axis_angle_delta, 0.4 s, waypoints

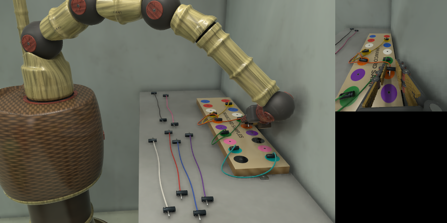R 695 -275 55, 32 80 -51, 94 -34 7, 29. Base. Camera 56 -1056 475, 35 86 -37, 93 -37 0

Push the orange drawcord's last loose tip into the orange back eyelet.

position: -0.4 0.0 0.2; rotation: -0.52 0.53 0.67 4.6; gripper: 2.6
base: 0.0 0.0 0.0
